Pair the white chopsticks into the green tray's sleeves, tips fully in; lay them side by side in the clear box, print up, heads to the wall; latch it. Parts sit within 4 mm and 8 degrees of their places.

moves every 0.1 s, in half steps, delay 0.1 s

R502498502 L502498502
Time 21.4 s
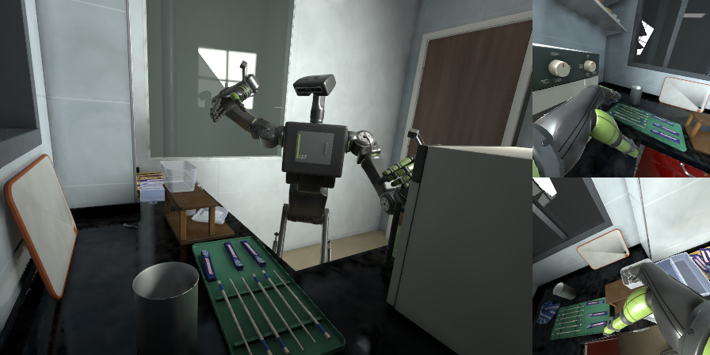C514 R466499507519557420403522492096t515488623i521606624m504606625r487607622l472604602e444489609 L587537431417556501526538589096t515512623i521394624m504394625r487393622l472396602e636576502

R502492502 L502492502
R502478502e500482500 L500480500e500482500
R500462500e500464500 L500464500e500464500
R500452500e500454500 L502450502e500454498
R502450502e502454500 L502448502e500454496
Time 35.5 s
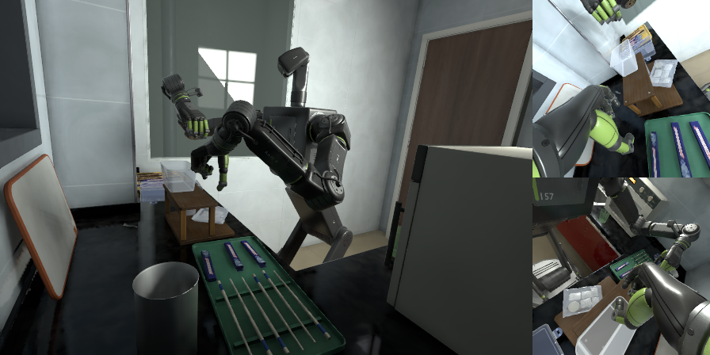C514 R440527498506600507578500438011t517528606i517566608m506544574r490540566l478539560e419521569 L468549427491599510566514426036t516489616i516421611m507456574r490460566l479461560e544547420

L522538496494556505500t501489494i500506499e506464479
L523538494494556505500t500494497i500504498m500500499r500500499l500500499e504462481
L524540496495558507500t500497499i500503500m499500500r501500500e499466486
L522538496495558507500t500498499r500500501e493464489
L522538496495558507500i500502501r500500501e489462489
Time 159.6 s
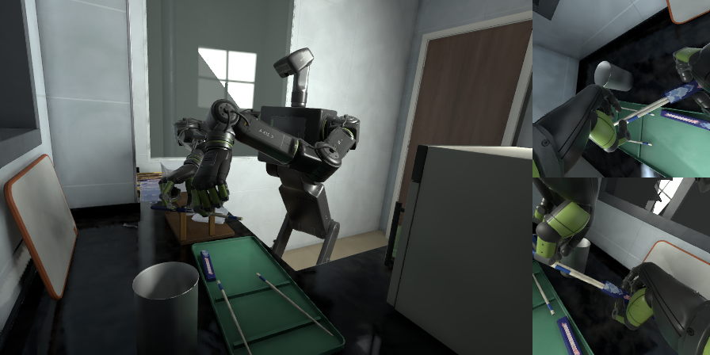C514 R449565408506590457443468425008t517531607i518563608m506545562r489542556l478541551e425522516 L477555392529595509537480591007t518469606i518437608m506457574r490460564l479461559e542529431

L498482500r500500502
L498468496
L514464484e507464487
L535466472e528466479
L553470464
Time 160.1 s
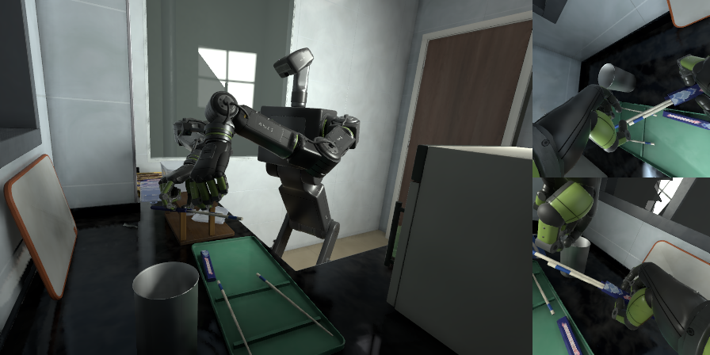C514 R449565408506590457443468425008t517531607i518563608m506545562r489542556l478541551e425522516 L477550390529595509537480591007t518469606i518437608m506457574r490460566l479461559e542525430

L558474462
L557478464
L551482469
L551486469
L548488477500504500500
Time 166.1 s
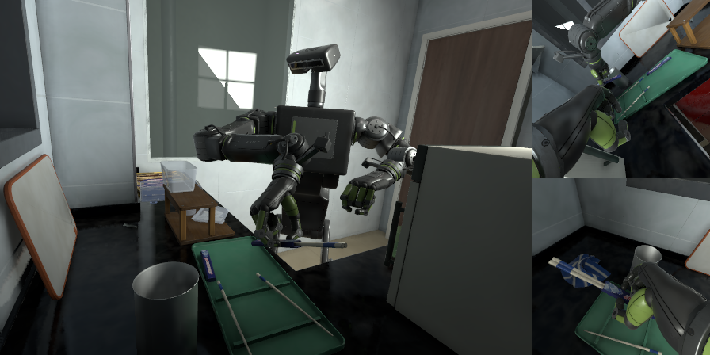C514 R513563363526589462417501445008t517531607i518563608m506545562r489542556l478541551e464525446 L563561416474593475585534540007t518469606i518437608m506457574r490460566l479461559e663546466

R481588512534516521500e565520483
R481586510532514517500e565522487
R485576508523512512500
R491566507515508508500
R496552504
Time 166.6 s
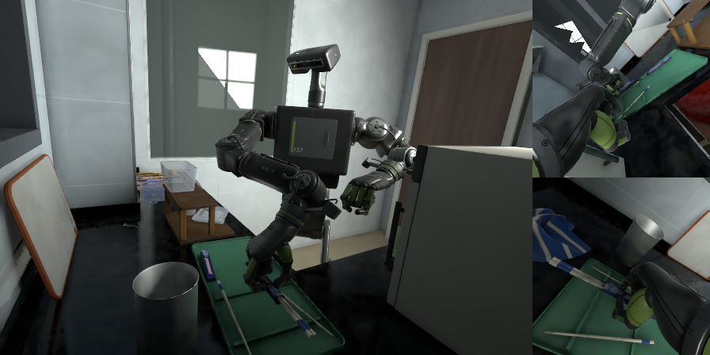C514 R508588366507599488409501458008t517531607i518563608m506545562r489542556l478541551e480531443 L563561416474593475585534540007t518469606i518437608m506457574r490460566l479461559e663546466

R498540502
R498524502
R498512502500500500500
hold
hold
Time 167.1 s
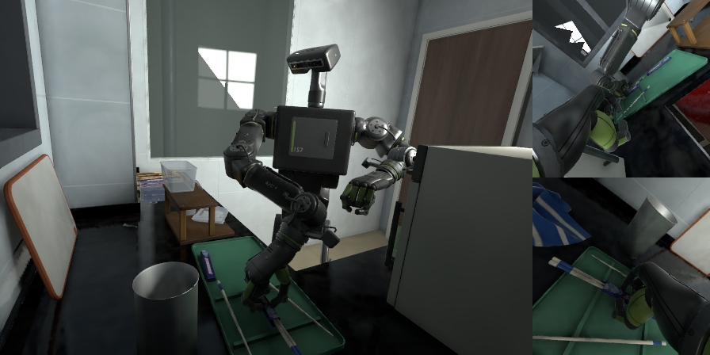C514 R508598366505599491409501459008t517531607i518563608m506545562r489542556l478541551e485535444 L563561416474593475585534540007t518469606i518437608m506457574r490460566l479461559e663546466

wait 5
Lt500501501i499499502
Lt500507508i497491511
Lt501519516i496475517
Lt501535516i497466513
Lt498534509i500471505
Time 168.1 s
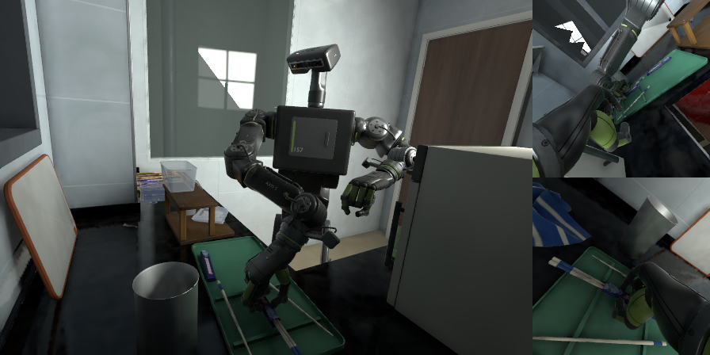C514 R508598366505599491409500459008t517531607i518563608m506545562r489542556l478541551e485535444 L563561416474593475585534540028t518481619i514419623m506457574r490460566l479461559e663546466

Lt498524501i501485500
Lt497511498i501492498
Li500496499
hold
Lt499498501i500501501
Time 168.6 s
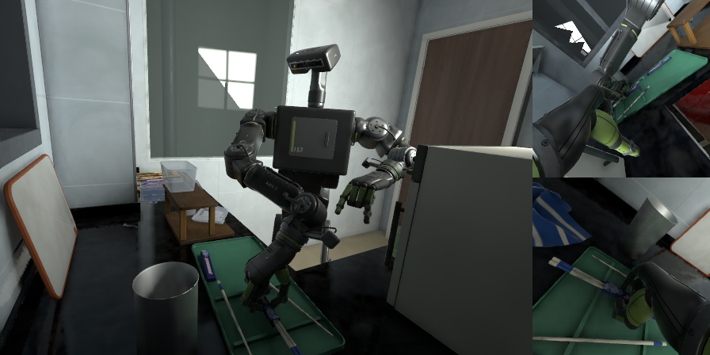C514 R508598366505599491409500459008t517531607i518563608m506545562r489542556l478541551e485535444 L563561416474593475585534540072t515512623i515394624m506456574r490460566l479461559e663546466

R496506504 Lt500483502i500512502
R497520508498498500500
R497524510 Lt500487500i500514500
R499518508 Lt500492499i500511500
R500510504 Lt500490500i500512500
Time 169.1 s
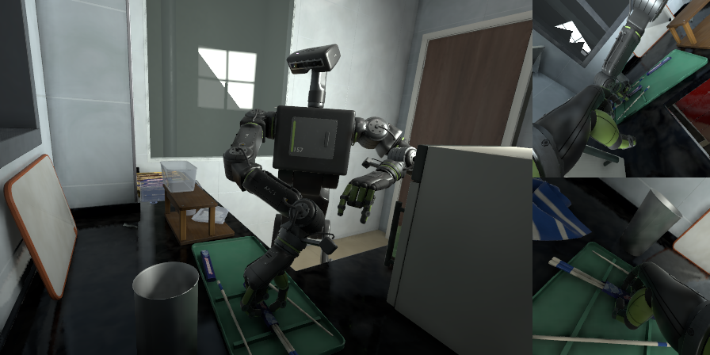C514 R507602367504599490409500458008t517531607i518563608m506545562r489542556l478541551e484537445 L563561416474593475585534540047t515495625i515410625m506456574r490460566l479461559e663546466

Lt500486500i500513500
Lt500488500i500512500
Lt500491500i500507500
Lt500499500i500504500r500500499
Lt500499500i500504500
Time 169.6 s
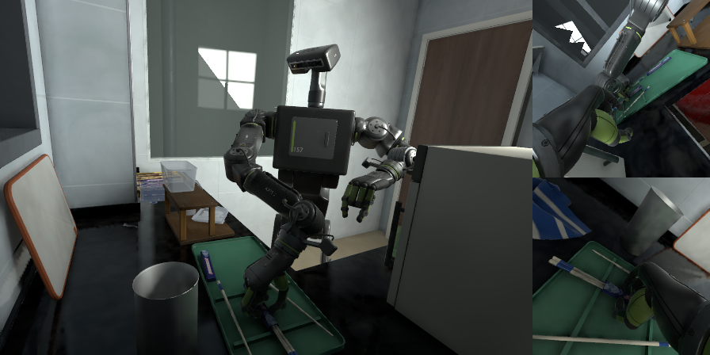C514 R507602367504599490409500458008t517531606i518563608m506545562r489542556l478541551e485538445 L563561416474593475585534540024t515480625i515425625m506457574r490460566l479461559e663546466

Li500503500
Lt500494499i500507499m500500499r500499499l500500499
L496498500t500497500i500503500m501500500r500499500l500500501
Lt500493499i500506499m500500499r500500499l500500499
L498498502t500501500i500498500m500500501r500500501l500500501
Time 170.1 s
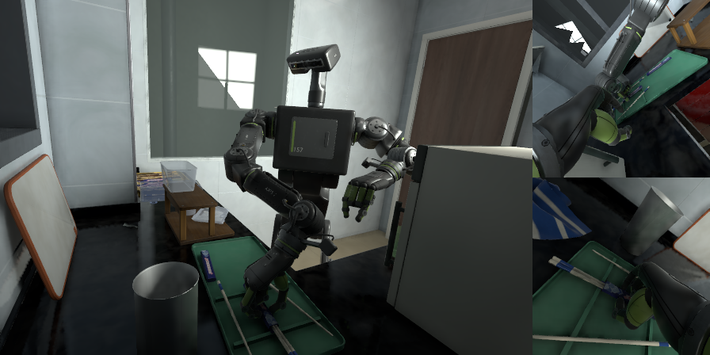C514 R507602367504599490409500458008t517531606i518563608m506545562r489542556l478541551e485538445 L563561416474593475585534540017t515476624i515431625m506457573r490459565l479461559e663546465

hold
R498498502
hold
hold
hold
R498498502
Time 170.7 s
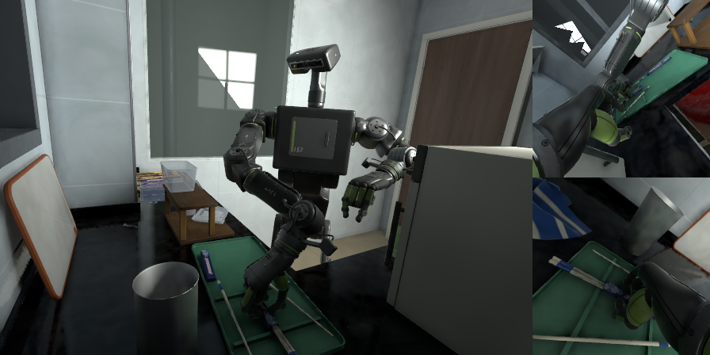C514 R507602367505599490409500458008t517531606i518563608m506545562r489542556l478541551e485538445 L563561416474593475585534540019t515477624i516429625m506457574r490460566l478461560e663546465

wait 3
Rt501505498i501494498
Rt500502499i500497499
R500502502t500499500i500501500
Rt500497501i500503500
Rt500495500i500505500
Rt499492500i499507500m500499504r500498502l501499502
Rt499494500i499506500m500498507r500498506l501498505
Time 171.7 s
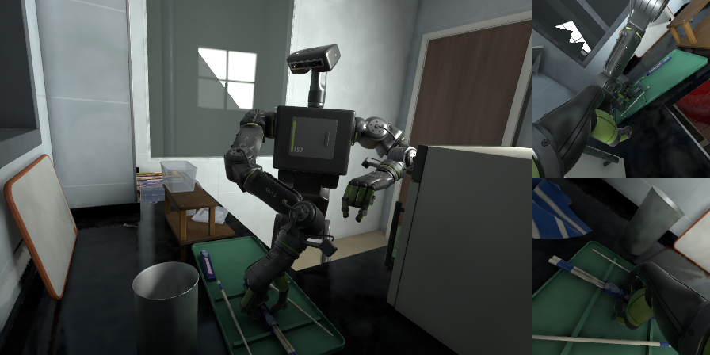C514 R508603367505599490409500458014t517527607i518567608m506545563r489542556l478541551e485538445 L563561416474593475585534540019t515477624i516429625m506457574r490460566l478461560e663546465

Rt500498500i499503500m500499509r500500505l500499504
Rr500500503l500499503
Rm500501505r500500502l500500502
hold
Rm500500502r500500502l501500502
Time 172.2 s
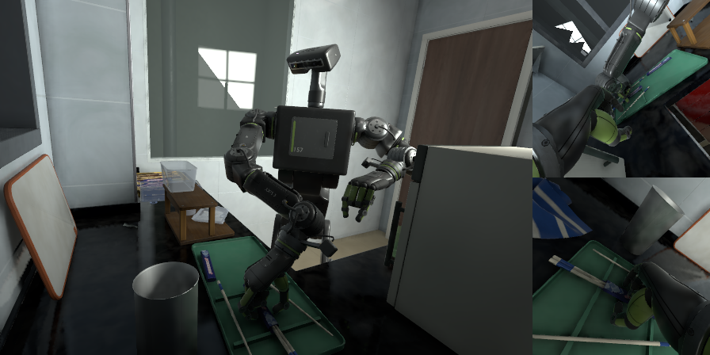C514 R508603367505599490409500458019t517523607i517571608m506544573r490541562l478539556e485538445 L563561416474593475585534540019t515477624i516429625m506457574r490460566l478461560e663546465

Rr500500502
R498476504r500500502l500500502
R497450506r500500502l500500502
R482438520498492502500
R466440544496482504500
R454442559494476505500
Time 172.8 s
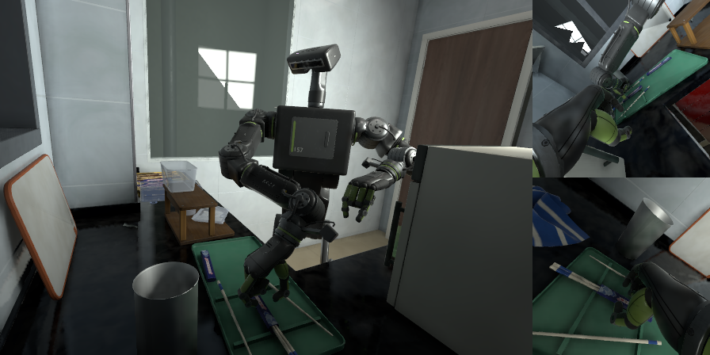C514 R505593370504599489411498454019t517523607i517571608m506544574r490541565l478539559e473534446 L563561416474593475585534540019t515477624i516429625m506457574r490460566l478461560e663546465

R447444568493472507500e385470538
R443444572493468507500e388468548 L480502486502494496500
R445444572495468507500e395470557 L451508457505482489500
R443446572495470507500e404470564 L427512437506476485500
R441446573494470505500e407466574 L416512432506474485500
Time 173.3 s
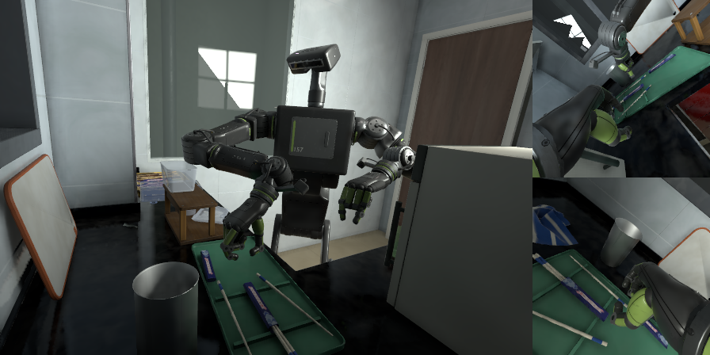C514 R491577388501598482427489432019t517523607i517571608m506544574r490541566l478539560e443526460 L557562410480595476583529548019t515477624i516429625m506457574r490460566l478461560e649554454

R443446572494470505500 L419510434505474485500
R446446576494472505500 L421512436504474483500
R448446576496474504500 L425516433502480484500
R450448576496478502500 L427522433502488482500
R450450576496480502500 L429532435500500480500
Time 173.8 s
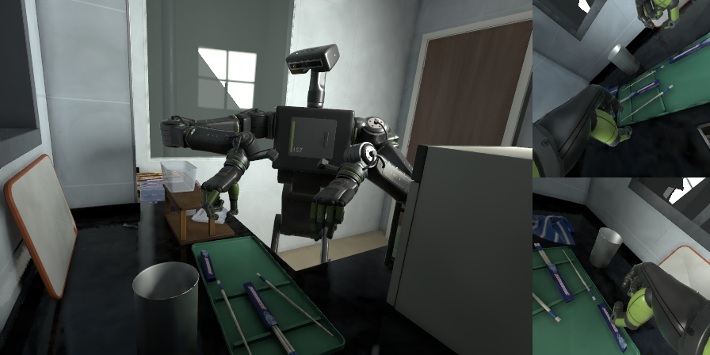C514 R475563407502597478447482417019t517523607i517571608m506544574r490541566l478539560e422518485 L536567391499598480574514566019t515477624i516429625m506457574r490460566l478461560e617555437

R450452576498480502500 L433540437496514480500
R450452576498480500500 L437546438494522481500
R452452575498482500500 L439548440494526481500
R452452575498482500500 L442550442494528481500
R452450575498482500500 L446552443494528483500
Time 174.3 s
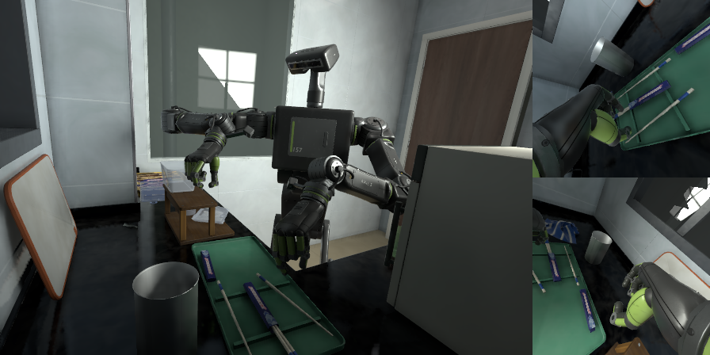C514 R462552425505597476462479410019t517523607i517571608m506544574r490541566l478539560e414512514 L519578375514596477583501556019t515477624i516429625m506457574r490460566l478461560e599549431

R452450575498482500500 L459554458495522486500
R452452575498482500500e538494635 L482554480497512494500
R453454571498482502500e545506620 L497542492498504500500
R457456567498484502500 L504528498498502500500
R467466552500488500500 L502512500
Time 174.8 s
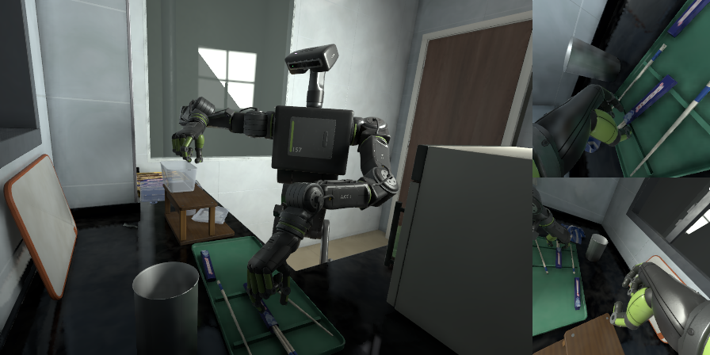C514 R446537447508596474479476405019t517523607i517571608m506544574r490541566l478539560e424509557 L510592365521594472590492542019t515477624i516429625m506457574r490460566l478461560e584545432

R481480530500492500500
R491490513
R498496504500498500500
R502498502
hold
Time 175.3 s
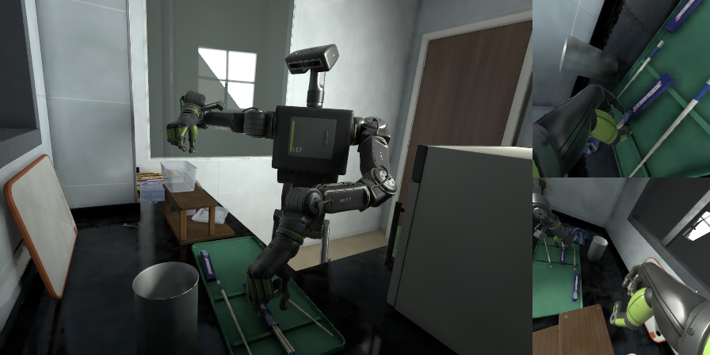C514 R442534453510596474484476404019t517523607i517571608m506544574r490541566l478539560e427510562 L510594365521594472591493542019t515477624i516429625m506457574r490460566l478461560e584545432

hold
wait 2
R506498501 L506498501
hold
R506498501
L502496502
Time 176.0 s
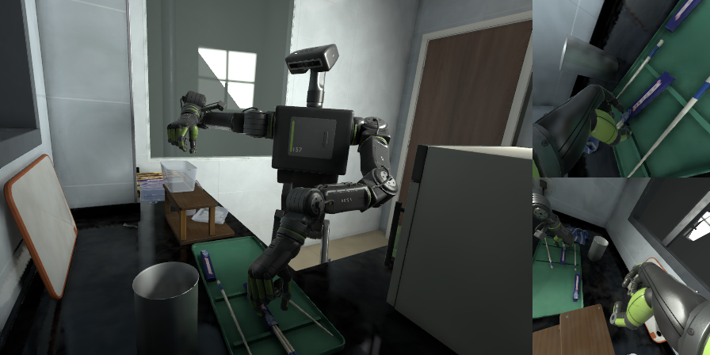C514 R443534453510596474484476404019t517523607i517571608m506544574r490541566l478539560e427510562 L511594365521594472591493542019t515477624i516429625m506457574r490460566l478461560e584546432

R502498502
hold
L498502500
L494508497e488490499
L492512497e486486497
L494512497e486488497
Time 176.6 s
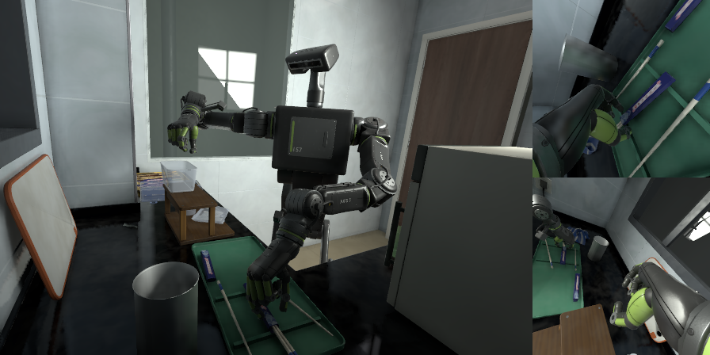C514 R443534453510596474484476404019t517523607i517571608m506544574r490541566l478539560e427510562 L510595365521594472591492541019t515477624i516429625m506457574r490460566l478461560e583545432

L496510498e490492499
L500510500e494496501
L502508500e496496500
L502508502e498496500
L502504502e498498500
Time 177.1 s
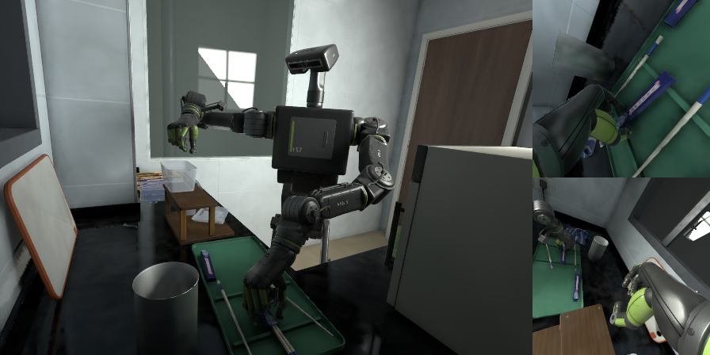C514 R443534453510596474484476404019t517523607i517571608m506544574r490541566l478539560e427510562 L508599364521594472591493541019t515477624i515429625m506457574r490460566l478461560e581543431

L502502502500502500500e498498500
hold
L504502502500500500500i500499501
hold
Lt500497500i500501501
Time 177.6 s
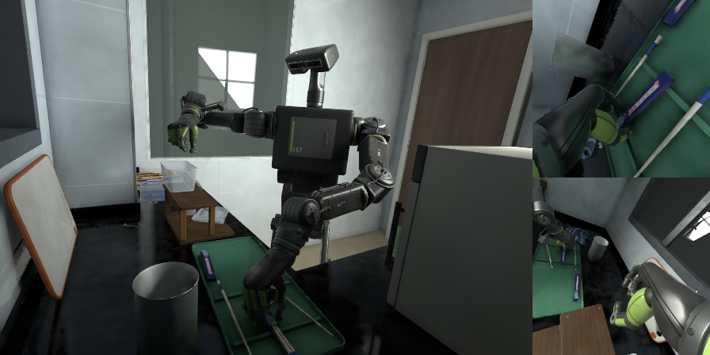C514 R443534453510596474484476404019t517523607i517571608m506544574r490541566l478539560e427510562 L508599364520594471591493541019t515477624i515430625m506457574r490460566l478461560e581542431

L504498502t500496500i500504500
L504494502t500496500i500505500
Lt500496501i500506500
L502494502t500497500i500505500
Lt500496500
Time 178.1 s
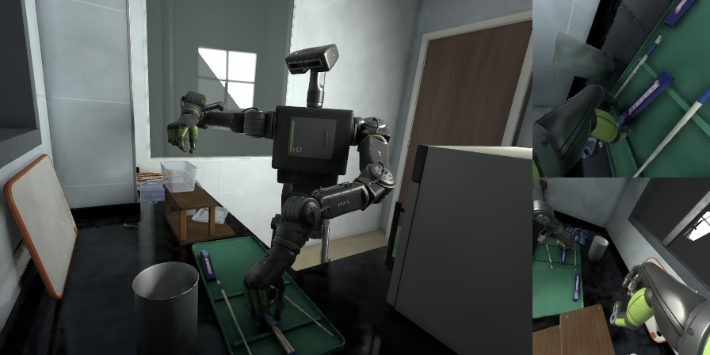C514 R443534453510596474484476404019t517523607i517571608m506544574r490541566l478539560e427510562 L508598364520594472591493541011t515472625i515436626m506457574r490460566l478461560e582542431

Li500504499
Lt500493498i501508498m500500498r500500498l501500498
Lt501490497i502511497m500500497r500500497
Lm500500497l501500497
Lt500489497i501510497m500500497r500500497l501500497
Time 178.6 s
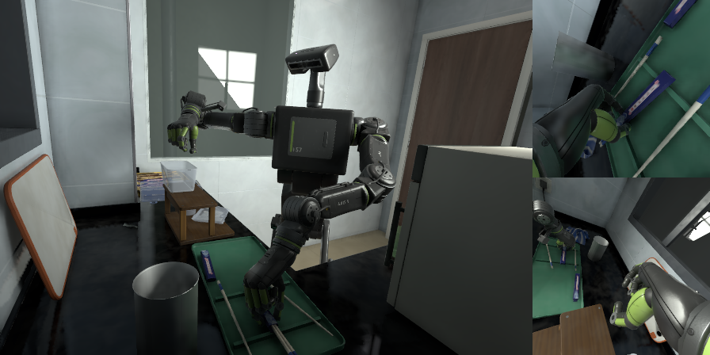C514 R443534453510596474484476404019t517523607i517571608m506544574r490541566l478539560e427510562 L508598364520594471591493541008t515471624i516438625m506457572r490460564l479461558e582542431

Lm500500497r500500497
L502496502m500500497r500500497l500500498e498492496
L502486500m500500497r500500497l500500498e501482492
L502472500e507476487
L502450502t501490497m500500497r500499497l500499498e512466483
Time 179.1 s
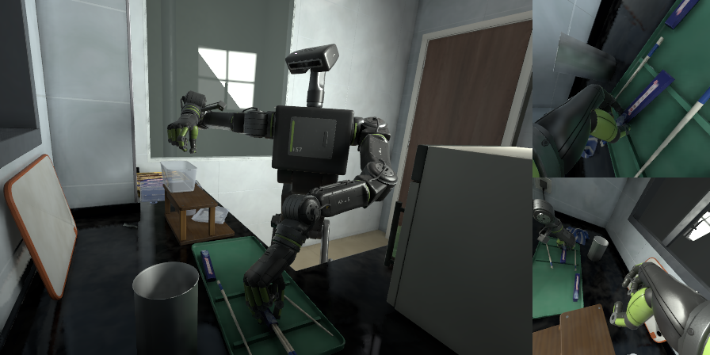C514 R443534453510596474484476404019t517523607i517571608m506544574r490541566l478539560e427510562 L508595364520594471591493541008t515471624i515438625m506456567r490460560l479461554e583539429

L503430506500502500500e518460482
L498420522500512500500m500500497l500499498
L494422543502522498500
L494426559502532496500t501490498m500499498r499499499l500499499
L493430571499538494500
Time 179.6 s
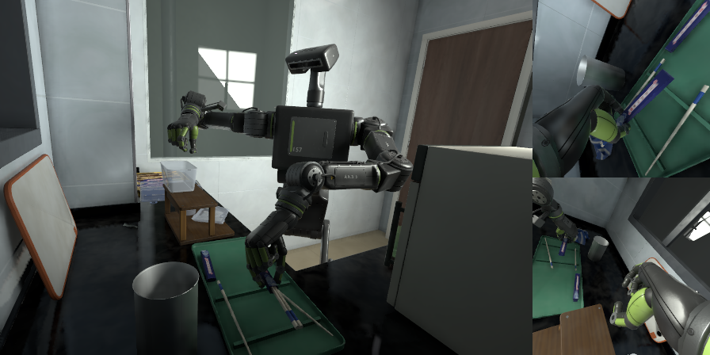C514 R443534453510596474484476404019t517523607i517571608m506544574r490541566l478539560e427510562 L507576372517593468596491526008t515471624i515438625m506456564r490459557l479459552e590531425

L494434575499540494500
L492436577502542496500r500499499l500499499
L492434575502542496500
L492434575499542494500t500491498i501508498r500499499e505466493
L492432577499542494500
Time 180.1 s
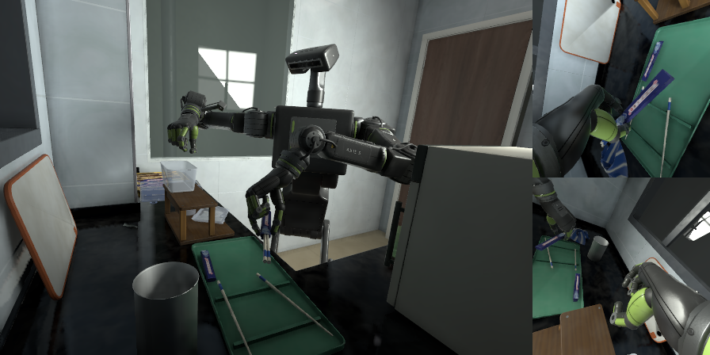C514 R443534453510596474484476404019t517523607i517571608m506544574r490541566l478539560e427510562 L504559392508592462598486488009t515471624i515438625m506455563r490457556l478458551e596524423

L492434577500542496500t500492498i501507498
L492434575500542496500t500493498
L492434575498540496500i501506498r500500501l501501501
L492434575498540496500t501494499m500500501
L492436573498540496500t501492498m500500502
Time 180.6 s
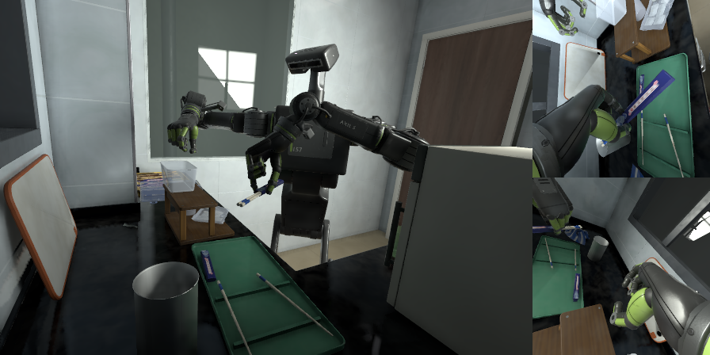C514 R443534453510596474484476404019t517523607i517571608m506544574r490541566l478539560e427510562 L502543410498591459588482456009t515471624i515438625m506455563r490457556l478458551e594517422

L495454551500528496500t501490498i501508498m500500501
L500482520t500489497i501509498
L502496504502502500500m500500499r500500499
Ll500499499
Lt500492498i501508498
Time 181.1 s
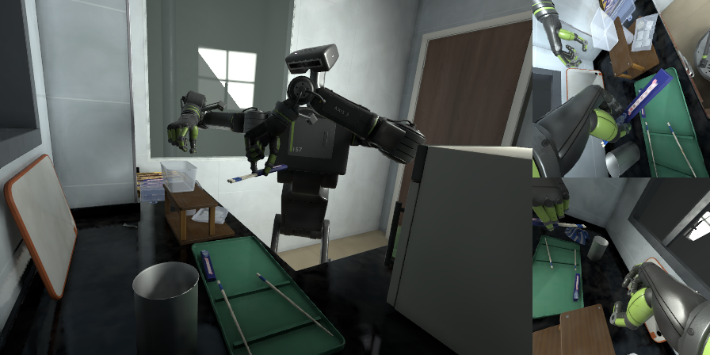C514 R443534453510596474484476404019t517523607i517571608m506544574r490541566l478539560e427510562 L500536419493591459579480442008t515470624i515438625m507456564r490458557l479459552e591513422

Lt500493498
Lt500495498i501506498m500500501r500500501l500501501
Lt500496499i501505499m500500502r500500502l501501502
Li501504499m500500503r500501503l501501503 B495496496
Lt501491498i501507498 B486487488
